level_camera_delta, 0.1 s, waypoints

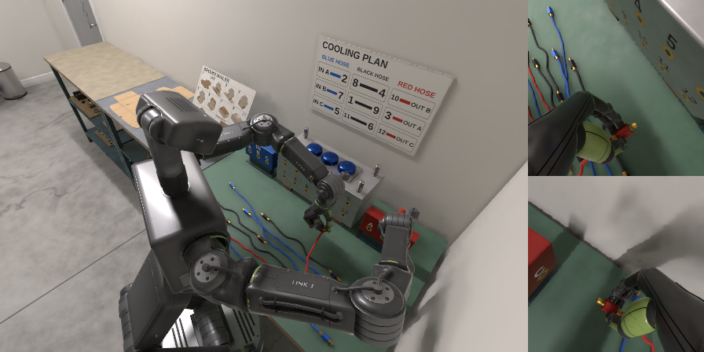R 395 810 420, -22 94 26, 66 34 -67, 10, tips 16 36 124, 23 62 125, 6 60 125, -10 43 56, -22 42 51. L 232 820 580, 40 86 -33, 63 -52 -58, 9, tips 15 -33 124, 23 -59 125, 6 -56 125, -10 -42 56, -22 -41 51. Base. Camera 922, 1 70 71, 100 -2 0

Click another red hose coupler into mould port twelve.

R500503501500500500490t501518493i499490497m500491496r500500500l501499500 L504507497500500499491t503472488i498515494m499514493r500501501l501501501 B500500500
